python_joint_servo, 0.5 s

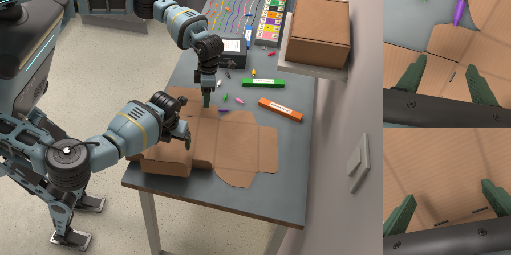R joints 108 19 -92 82 86 -73 -20, 549 -30 843, 2 19 -98, 99 -12 0, 100. L joints 112 26 -93 66 -87 80 -128, 626 175 862, -1 -11 -99, 23 -97 10, 60. Torso joints 404. Base. Camera 752 -746 1760, -12 65 -75, 98 19 0
right.servo_j([1.887, 0.326, -1.611, 1.435, 1.506, -1.283, -0.345])
right.gripper.move(0.100)
left.servo_j([1.955, 0.453, -1.628, 1.148, -1.513, 1.391, -2.229])
left.gripper.move(0.060)
torso.move(0.404)
base.move(0.000, 0.000, 0.000)

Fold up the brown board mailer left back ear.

right.servo_j([1.848, 0.315, -1.599, 1.396, 1.520, -1.253, -0.549])
left.servo_j([1.955, 0.416, -1.640, 1.065, -1.538, 1.399, -2.437])
